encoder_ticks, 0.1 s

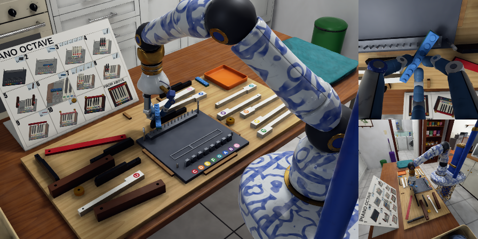R joints -49 40 -45 94 30 58 -61, 535 139 91, 2 -3 -100, 56 83 -1, 18, tips 0 -20 147, 13 9 146, -13 9 146. Torso joints 477. Base. Camera -248 689 765, 62 -51 -59, -64 -76 -2
1494,2500,1533,3120,2392,2711,1348,18,0,-20,147,13,9,146,-13,9,146,477,0,0,2048

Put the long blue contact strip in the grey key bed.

1398,2442,1436,3266,2399,2664,1528,3,0,-14,145,10,5,144,-10,5,144,477,0,0,2048
